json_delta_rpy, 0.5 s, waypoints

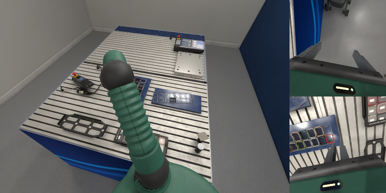R 342 -601 140, 0 1 -100, -2 100 1, 14. L 596 100 336, 0 0 -100, 0 100 0, 110. Base. Head -74 48. Camera 55 -78 777, 18 -64 -75, -96 -27 0

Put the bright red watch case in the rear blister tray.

{"right": {"position": {"x": -3.7, "y": -39.1, "z": -56.1}, "rotation": {"roll": -0.6, "pitch": -0.4, "yaw": 0.0}}, "left": {"position": {"x": -0.3, "y": 0.1, "z": -0.1}}}
